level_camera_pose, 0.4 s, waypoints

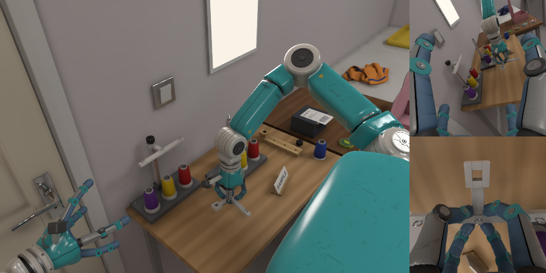R 41 745 719, 0 100 1, 18 -1 98, 15, tips 0 -15 122, 17 0 122, 0 14 121, -15 0 122. L -235 496 442, 57 11 82, 79 -33 -51, 126, tips 0 73 123, 73 0 123, 0 -73 123, -73 0 123. Base. Camera 821, -3 58 82, 100 5 0
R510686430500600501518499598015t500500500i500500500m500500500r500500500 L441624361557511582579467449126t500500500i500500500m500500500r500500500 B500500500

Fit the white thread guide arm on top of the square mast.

R510674440500600501547499588001t500531476i461500466m500462465r539500463 L441624360 B499500500
